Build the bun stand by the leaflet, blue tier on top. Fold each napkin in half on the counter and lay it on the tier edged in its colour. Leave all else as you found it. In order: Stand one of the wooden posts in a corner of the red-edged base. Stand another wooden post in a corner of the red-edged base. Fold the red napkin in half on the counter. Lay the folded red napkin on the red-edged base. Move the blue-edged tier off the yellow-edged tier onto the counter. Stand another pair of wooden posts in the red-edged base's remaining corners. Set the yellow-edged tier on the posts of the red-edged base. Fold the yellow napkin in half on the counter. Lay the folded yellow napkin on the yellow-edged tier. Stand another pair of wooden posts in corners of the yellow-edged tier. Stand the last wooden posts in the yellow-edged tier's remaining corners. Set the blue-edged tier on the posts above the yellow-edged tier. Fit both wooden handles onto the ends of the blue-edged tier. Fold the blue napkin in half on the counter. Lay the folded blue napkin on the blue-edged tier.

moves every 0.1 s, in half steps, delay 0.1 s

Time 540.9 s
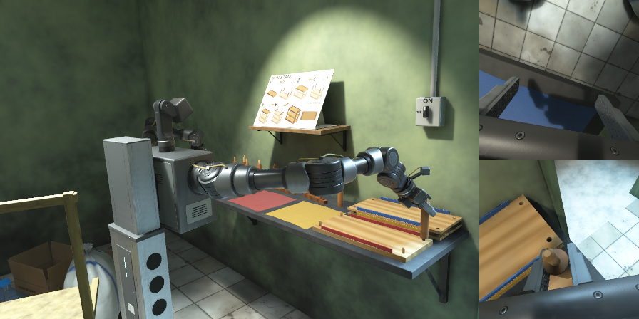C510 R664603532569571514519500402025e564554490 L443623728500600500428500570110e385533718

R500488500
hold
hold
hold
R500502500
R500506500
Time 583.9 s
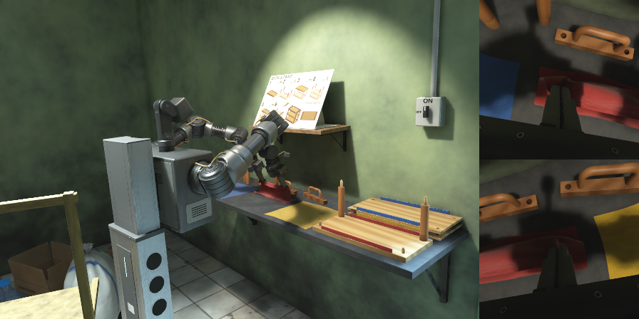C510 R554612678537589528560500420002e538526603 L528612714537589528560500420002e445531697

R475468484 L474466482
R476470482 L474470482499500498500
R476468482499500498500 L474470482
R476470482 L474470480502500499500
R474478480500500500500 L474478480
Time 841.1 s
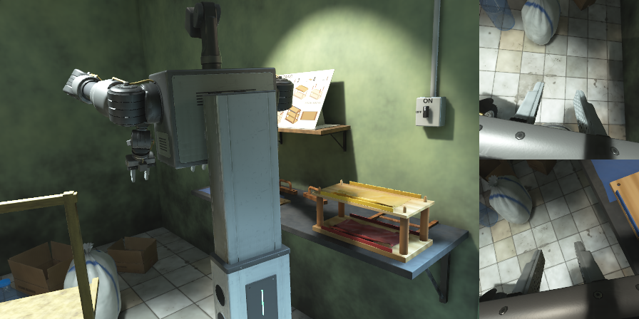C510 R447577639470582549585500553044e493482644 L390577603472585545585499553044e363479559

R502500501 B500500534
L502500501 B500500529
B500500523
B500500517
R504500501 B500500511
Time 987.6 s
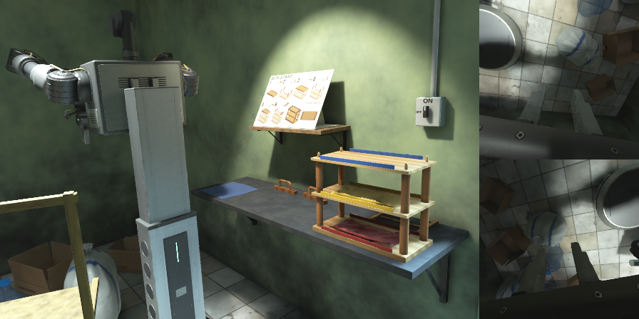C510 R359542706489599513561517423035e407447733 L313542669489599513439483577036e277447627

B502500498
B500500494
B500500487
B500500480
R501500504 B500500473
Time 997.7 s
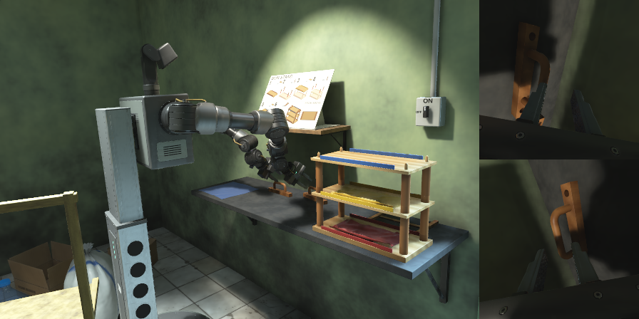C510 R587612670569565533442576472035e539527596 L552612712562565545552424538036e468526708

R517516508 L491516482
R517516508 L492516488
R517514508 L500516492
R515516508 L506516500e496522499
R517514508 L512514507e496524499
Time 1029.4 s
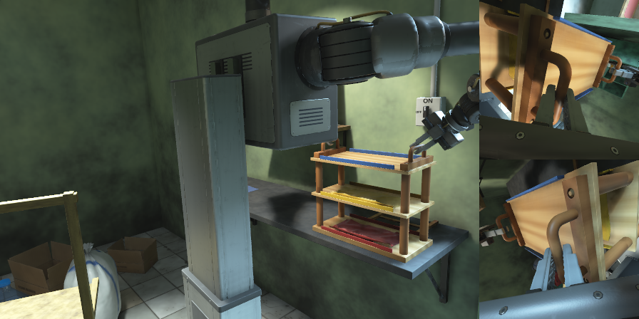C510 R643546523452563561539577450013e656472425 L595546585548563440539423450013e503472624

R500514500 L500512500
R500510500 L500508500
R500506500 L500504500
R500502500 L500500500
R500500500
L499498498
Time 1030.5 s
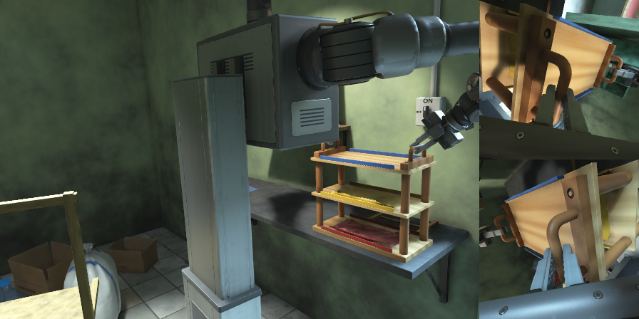C510 R643546523452564560539577449013e656471425 L595545585547564440540424449013e503471624

R498502499 L499502498
R498504499 L499506498
R499506498 L500506500
L500506500
R500506500
hold
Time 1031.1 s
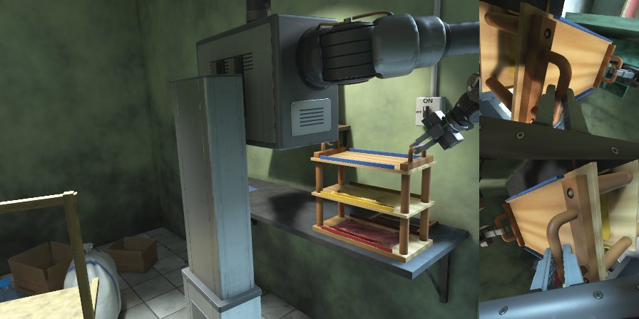C510 R643546523452564560539577450013e656471425 L595546584548564440540423450013e503471624

hold
R500504500500500500510 L500504500501500502510
R500502500500500500521 L500502500501500502521
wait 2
L500498500
hold
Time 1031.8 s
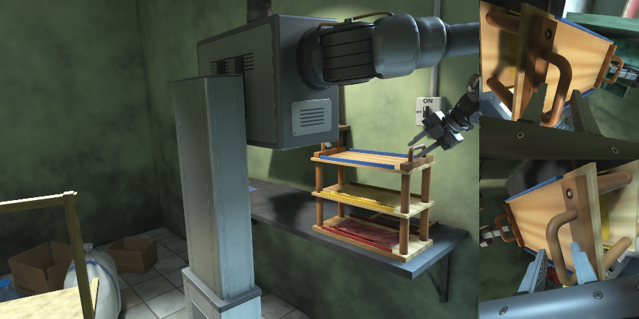C510 R643546523452564560539577450034e656472425 L595546585547565440540424449034e503471624

hold
hold
hold
R505494495500500500503 L495496505500500500503
R508488490500500500504 L491488511500500500504
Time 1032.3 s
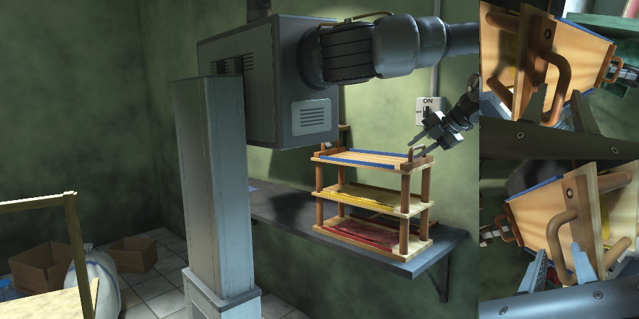C510 R643546523452564560539577450034e656471424 L595546585547565440540424449034e503471624

R514480482 L486480516
R516476477500500500504 L483474519
R518474474 L479474522e473494501
R518474474498502499500 L479474522
R513476478495504497500 L482476517503496503500
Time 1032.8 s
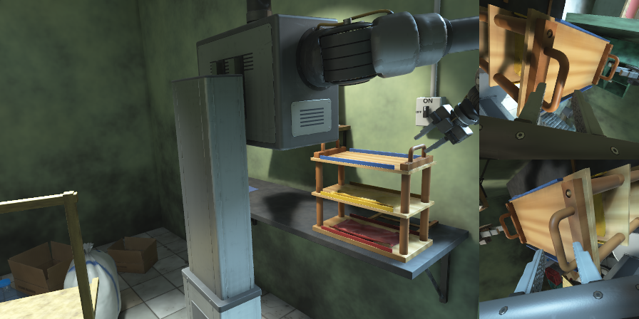C510 R647540517453564560539576449040e656468419 L590540590547565440540424449038e497469624

R506478484491510496500 L484478511507490509503
R496484485484516494500e494462487 L484484500510484514500
R490486488479522491500e493454496 L485486492513480517500
R487488489476524490500 L486488487515476519500
R485488490476524490500 L487488489516476520500
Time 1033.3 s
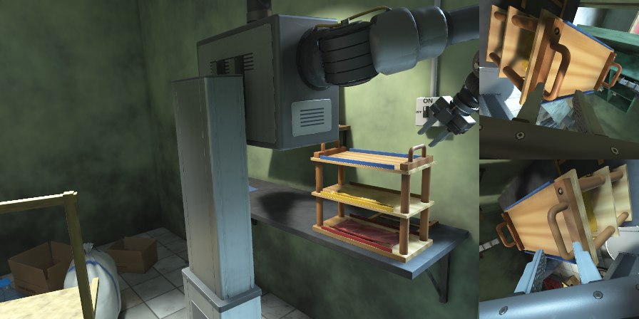C510 R647536514466575557535566433040e654458416 L587536590547575453556434450041e493463624

R485488490476522490500 L487488489514476521500
R487488489476522490500 L487488489514476521500
R487488489476524490500 L487488489516476520500
R486486487476524490500 L485486490516476520500
R484486488476524490500 L484486488516476520500
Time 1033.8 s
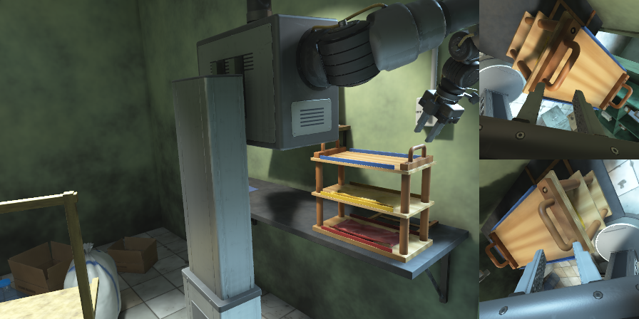C510 R643533511484588545524548416040e651448421 L583533587540588473576452457041e497454622

R484488488476524490500 L484488488514478521500
R482492488479526493500 L487492483512478520500
R480496489482528497500e484466533 L490498478509476516500
R474504488485530500500e488476530 L493506467506476513500
R470510490488532503500e491486529 L498510461501476512500
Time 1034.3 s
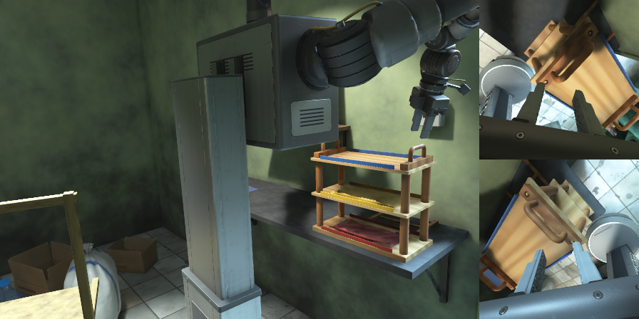C510 R637532507498595531501531405040e648439429 L580532581530595490591469472041e508445618

R468514488491534505500e493494527 L498512457499476511500
R468514490491534505500 L500512456499476511500
R468514488491534505500 L498514455499478511500
R466514491491534505500 L498514457501476510500e560480471
R468514490489534505500 L497514457501476510500
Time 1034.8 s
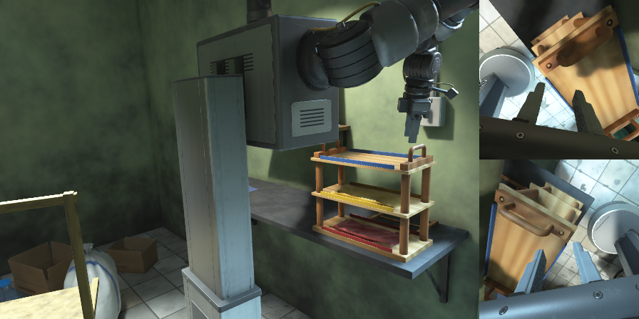C510 R630535505502597525474524406040e646438436 L579535572523597494597477491041e522442612

R466514491489534505500 L498512457499476511500
R468512488491534505500 L498512457499476511500
R466512489491536505500 L498514455499476511500
R466512489491534505500 L498514455499476511500
R466514489491534507500 L498512455499476511500
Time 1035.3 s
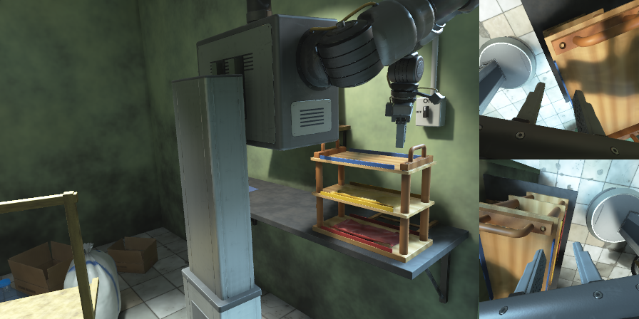C510 R621538502504599515444514418040e644437445 L579539559514599498598487514041e536440604

R466514489491534507500e487496535 L497512457501476510500
R468512488489534505500e485496537 L497512457500478508500
R468512490489534505500e487500535 L498512457498478509500
R464512491491534505500 L498512455499476511500
R464512489491534505500 L498512455499476511500
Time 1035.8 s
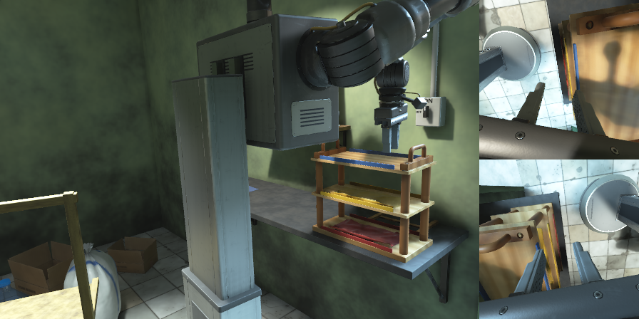C510 R613541500503600506423506436040e641437454 L579541550506600500595494532041e548440595

R466512489491534505500 L498512457499476511500
R475512490493528504500 L499510465500480508500
R479508493495520504500 L499508473500486506500
R489504497497510503500 L498504486
R496500499498504501500
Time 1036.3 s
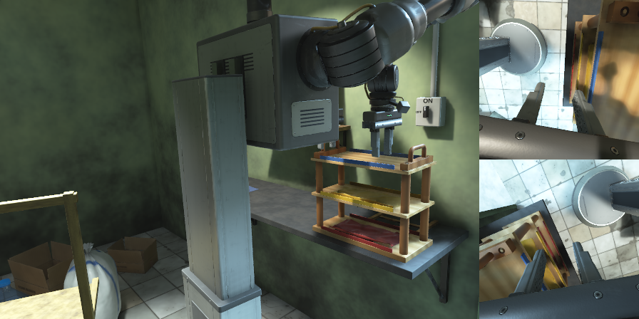C510 R607544498500600500411500454040e639439459 L578544541500600500589500546041e556441588

L498500501500500500500
hold
hold
R500500500 B500500501
B500500505
B500500512
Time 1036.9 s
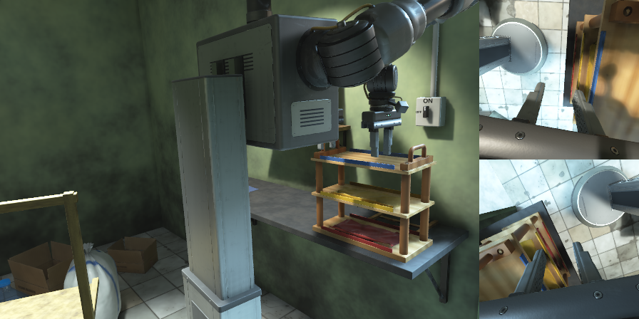C510 R607544498500600500411500454040e639439460 L578544542500600500589500546041e555441589

B500500520
B500500527
R497500503 B500500533
B500500538
L498500501 B500500544
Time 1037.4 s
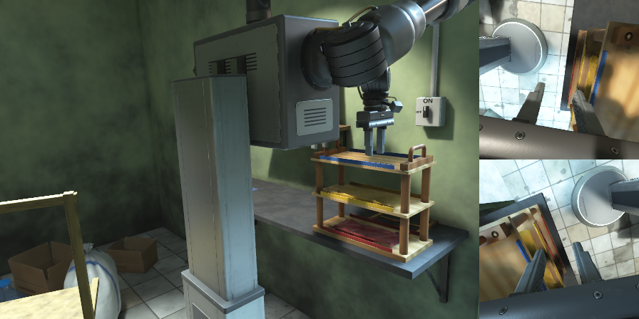C510 R604544507500600500416500446040e639439473 L571544547500600500584500554041e543441592

B500500550
L498500501 B500500556
B500500560
B500500566
B500500570
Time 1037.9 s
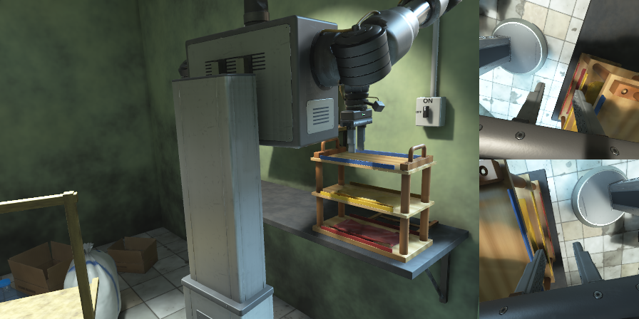C510 R592544526500600500430500429040e635439500 L551544559500600500570500571041e515441596

R498498501 L498500501500498500500 B500500574
B500500576
B500500579
R498500501 B500500581
R500500500500498500500 L499498498 B500500585
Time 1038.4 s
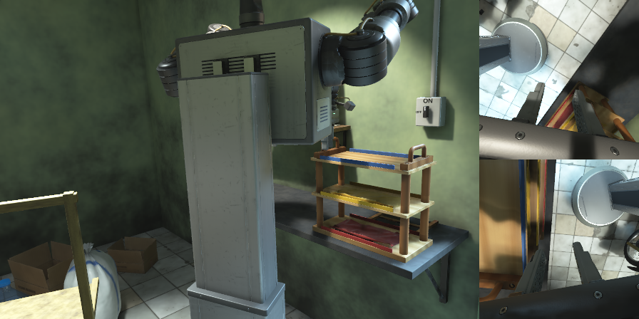C510 R574544545500600500450500413040e620439533 L526544566500600500549500587041e478441592

B500500587
B500500587
B500500587
B500500587
R499500498 B500500587
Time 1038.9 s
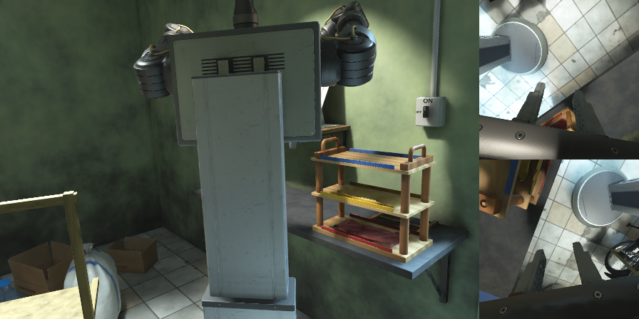C510 R546544561500600500481500402040e593439565 L494544566500600500519500598041e440441575

B500500584
B500500583
B500500583
B500500579
B500500576
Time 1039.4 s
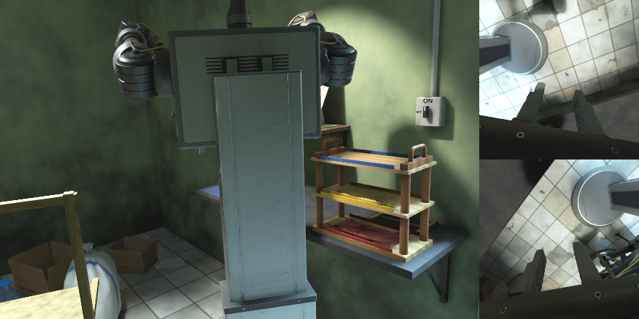C510 R515544567500600500512500401040e559439585 L464544556500600500488500599041e410441548

B500500571
B500500569
B500500564
R502498499 B500500558
B500500554
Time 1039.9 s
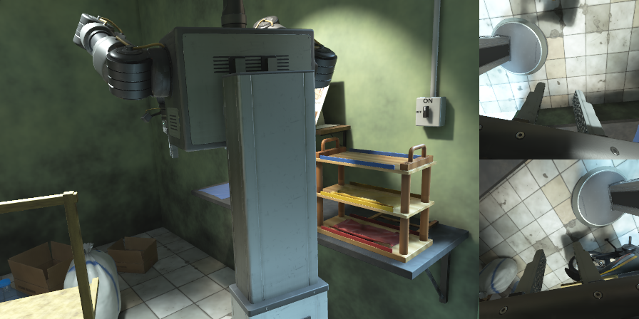C510 R489544565500600500537500407040e529439593 L443544541500600500464500593041e393441521

B500500548
B500500543
L502500501 B500500536
R502500501 B500500530
R502500501500502500500 B500500524
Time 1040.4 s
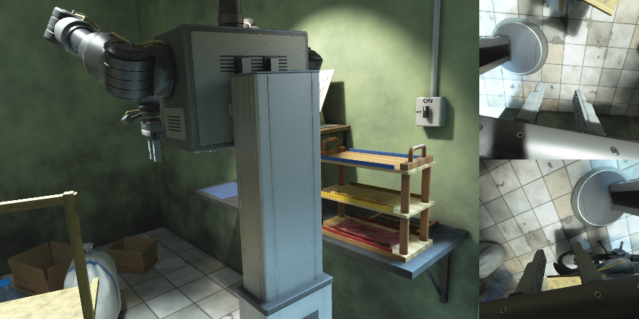C510 R473544560500600500552500415040e510439594 L431544528500600500448500586041e386441503

B500500517
R504500501 L502500501500502500500 B500500510
hold
B503500501
R500500500 B508500500
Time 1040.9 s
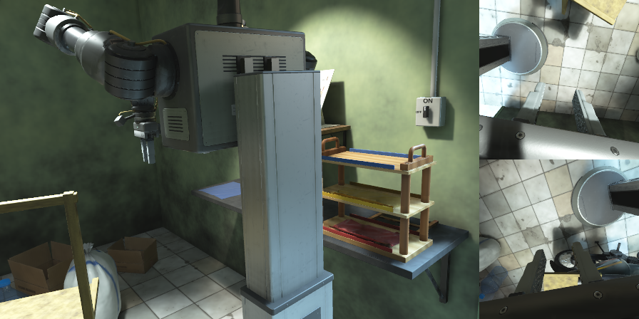C510 R470544558500600500554500416040e505439594 L429544526500600500446500584041e385441499

B513500500
B518500499
B524500499
B529500500
B534500500
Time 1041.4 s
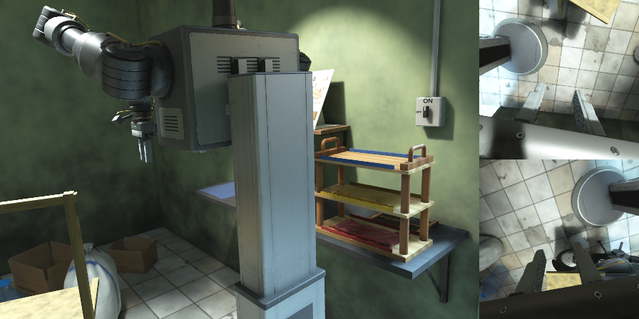C510 R464544565500600500554500416040e499439603 L424544533500600500446500584041e378441508

B538500500
B543500499
B547500499
B551500500
B555500500
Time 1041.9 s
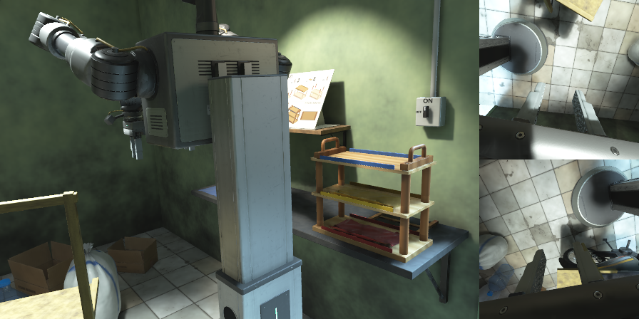C510 R451544583500600500554500416040e484439621 L410544550500600500446500584041e363441526

B558500500
B562500499
B564500499
B567500499
B569500500
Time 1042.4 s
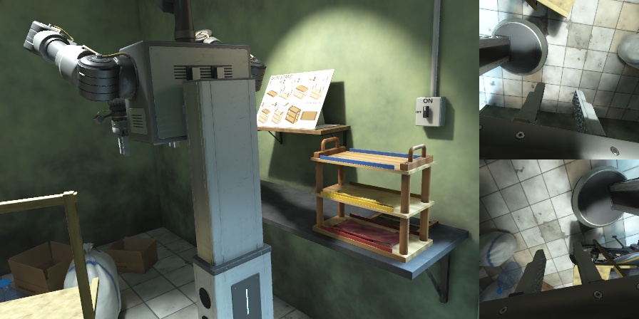C510 R431544608500600500554500416040e464439647 L390544576500600500446500584041e343441552

B571500500
B572500500
B572500499
B573500499
B574500499
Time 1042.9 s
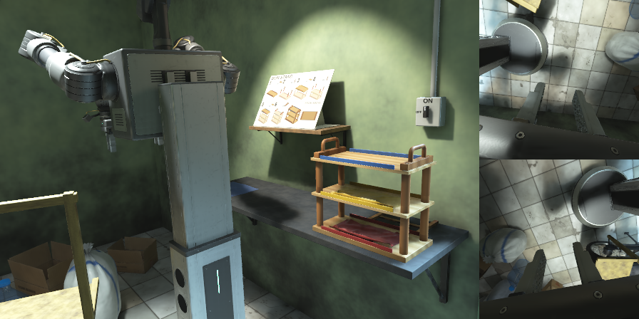C510 R407544639500600500554500416040e440439677 L366544606500600500446500584041e319441583

B574500500
B572500500
B572500500
B570500499
L501498498 B569500499
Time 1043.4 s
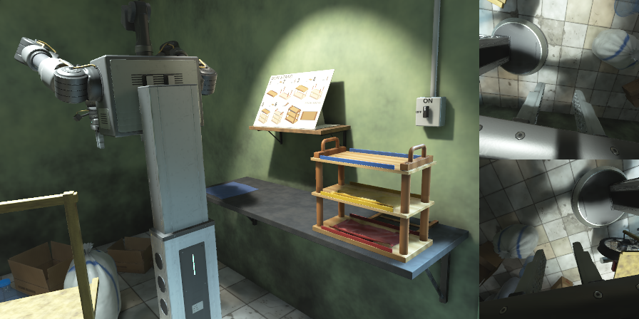C510 R383544669500600500554500416040e417439707 L342544637500600500446500584041e296441613

B567500499
B563500500
B562500500
B558500500
B554500500
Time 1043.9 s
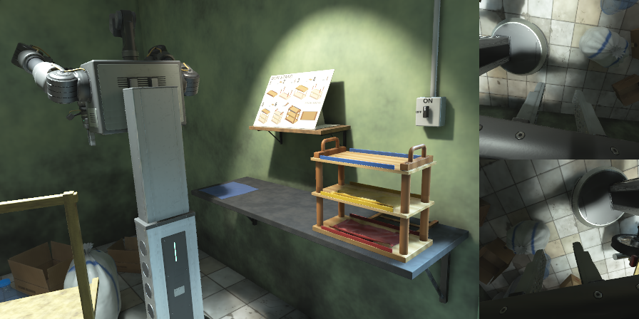C510 R362544696500600500554500416040e396439734 L321544664500600500447500584041e275441640

B550500500
B547500499
B542500499
B538500500
B533500500
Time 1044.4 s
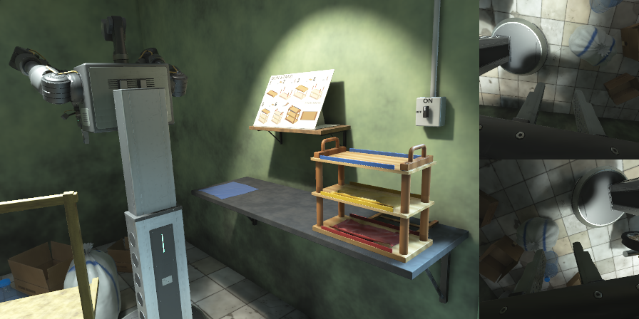C510 R347544716500600500554500416040e381439753 L306544684500600500447500585041e260441659

B528500500
B523500500
B518500500
B512500500
B507500500
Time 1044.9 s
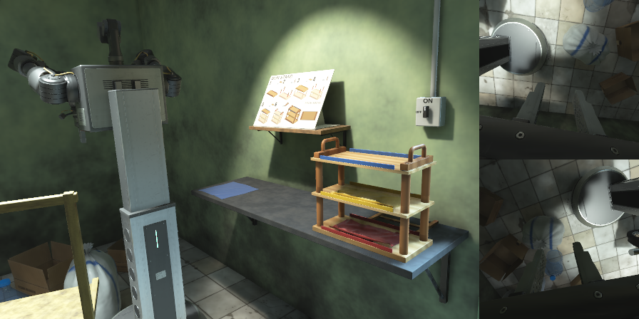C510 R338544727500600500553500416040e374439762 L297544694500600500447500585041e253441668

B503500499
B500500495
B499500488
R502500499 B500500479
B500500472
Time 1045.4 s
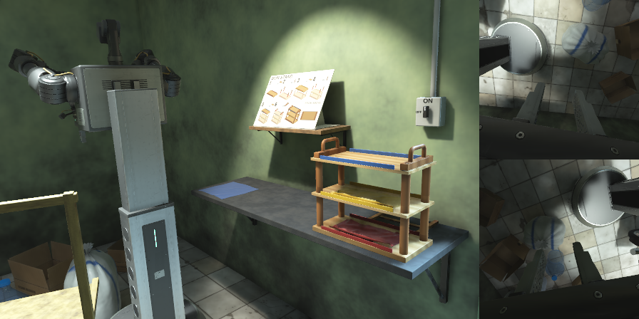C510 R340544727500600500552500414040e378439762 L299544696500600500449500586041e254441672

B500500465
R503500503 B500500458
L502500501 B500500451
B500500445
B500500440
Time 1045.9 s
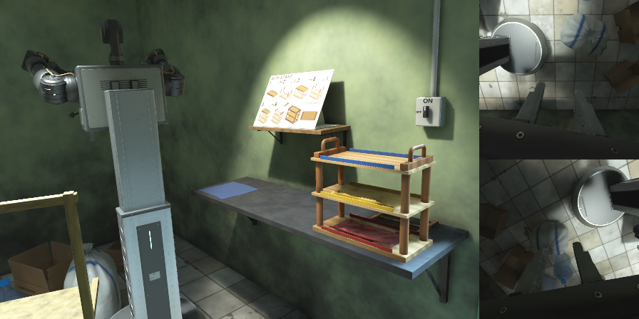C510 R355544733500600500538500408040e399439761 L309544708500600500462500593041e262442692

R502500499 B500500435
B500500430
R502500499 B500500426
B500500421
L504498499 B500500419
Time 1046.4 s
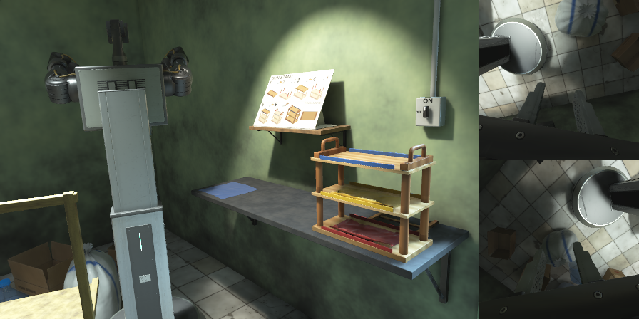C510 R381544735500600500514500401040e431439751 L330544723500600500487500599041e281442720

B500500416
B500500415
B500500415
B500500414
B500500414
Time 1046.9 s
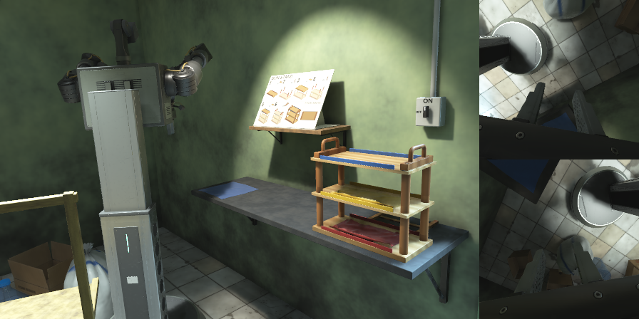C510 R412544730500600500482500402040e465439729 L360544734500600500518500598041e313441747

B500500416
B500500416
B500500418
B500500422
B500500426
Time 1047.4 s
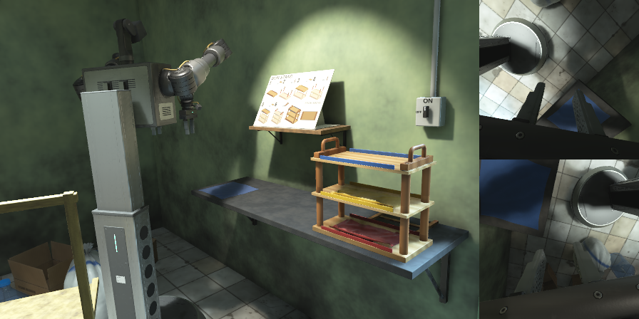C510 R439544715500600500453500412040e490439699 L391544735500600500547500588041e349441761

B500500431
B500500436
L496500501 B500500440
B500500446
B500500453
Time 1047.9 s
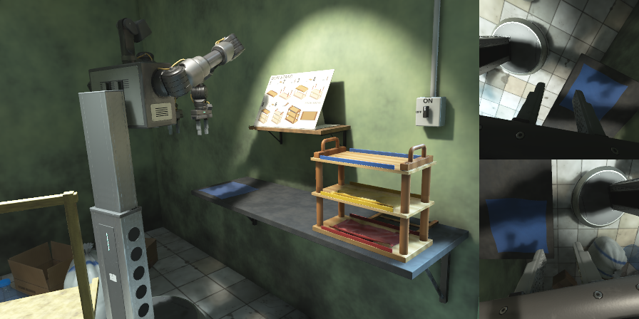C510 R457544698500600500433500425040e501439671 L414544729500600500567500575041e379441764

R498500501 B500500460
B500500466
B500500473
L498500501 B500500481
B500500489
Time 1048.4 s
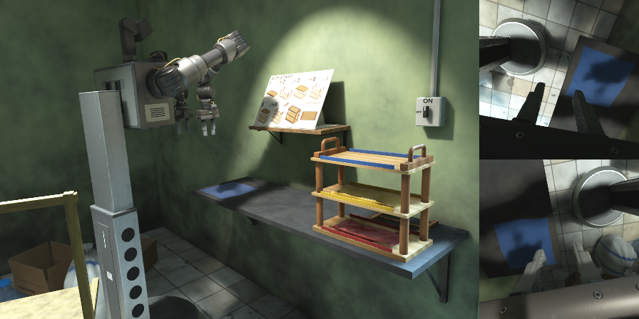C510 R464544687500600500424500435040e505439657 L426544723500600500576500565041e394441764

R499500502 L496500501
hold
hold
hold
hold
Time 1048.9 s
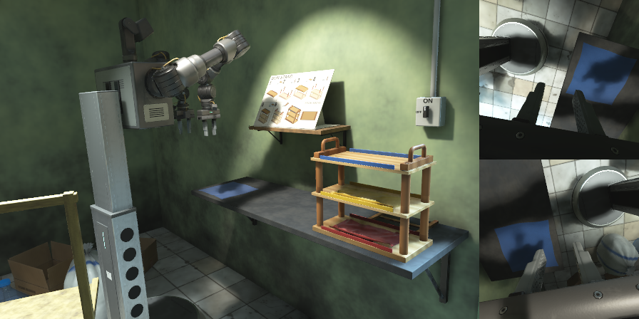C510 R465544687500600500424500436040e505439656 L427544723500600500577500564041e395441764

hold
hold
R500506500e500506500 L500506500e500506500
R498516501e500516500 L498516501e500518500
R498528501e500530500 L498530501e500530500
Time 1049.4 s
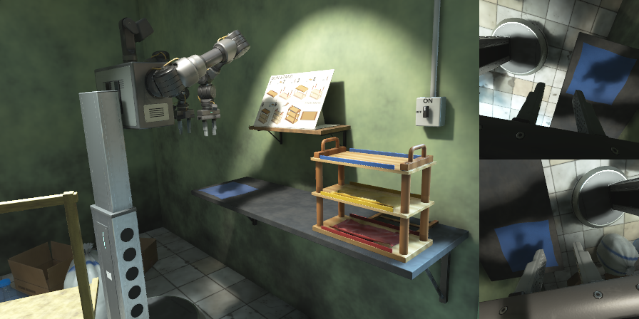C510 R465545686500600500424500436040e505441656 L427545723500600500577500564041e395443764

R500540500e500540500 L500540500e500540500
R502550499e501548502 L502550499e502548499
R502558499e501556504 L502556499e504554501
R500556500e501554504 L500556500e502554501
R500550500e501550502 L500550500e501550502
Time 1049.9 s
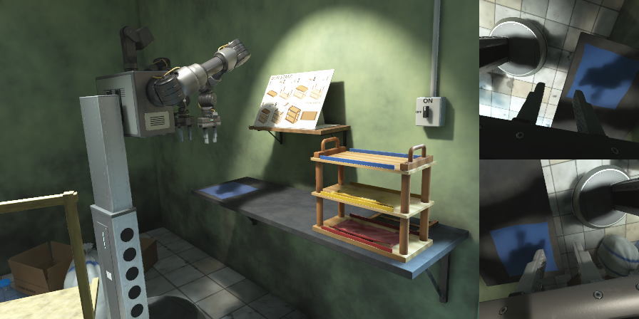C510 R465557686500600500424500435040e505453657 L427557723500600500577500564041e396455764

R500542500e500544500 L500544500e500544500
R499540498e499542498 L498540499e498542501
R499542498e499544498 L498542499e498544501
R500544500e500546500 L500544500e498544501
R500546500e501546502 L502546499e500546500
